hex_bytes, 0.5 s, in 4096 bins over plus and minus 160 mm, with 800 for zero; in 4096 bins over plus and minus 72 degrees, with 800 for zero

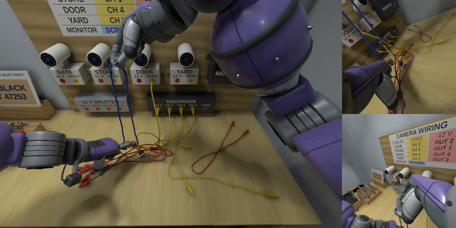R -117 124 282, -63 74 -23, -34 0 94, 0, tips 18 38 107, 19 51 109, 7 45 62, -10 43 56. L -194 455 241, -2 100 -2, -58 -3 -81, 51, tips 17 -27 106, 27 -143 96, 6 -43 74, -10 -40 66. Base. Head 0 43. Camera 515, 0 68 74, 100 0 0

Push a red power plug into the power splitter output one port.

800800800800800800FFF8008008008008008008008008008008008007F07FD98E8008008007948008008007FA7FE809800800800800800800800800800800800
